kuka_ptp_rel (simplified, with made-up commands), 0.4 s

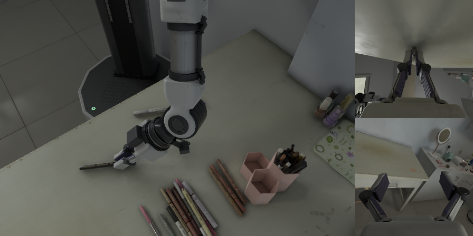R joints 135 48 131 -54 63 130, 565 -302 262, 91 41 -7, 40 -81 43, 96. L joints 103 15 74 62 -48 39, 648 228 23, 18 -67 -72, 96 27 0, 7. Torso joints 630. Camera 894 414 607, -55 -11 -83, -16 99 -3

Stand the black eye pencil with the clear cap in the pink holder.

R: PTP_REL {A1 0.78, A2 0.39, A3 0.28, A4 0.20, A5 -0.72, A6 -0.23}
L: PTP_REL {A1 0.35, A2 -0.02, A3 0.10, A4 -0.26, A5 -0.04, A6 0.37}
L: GRIP(0.0)
SET_torso({t1 38.4})
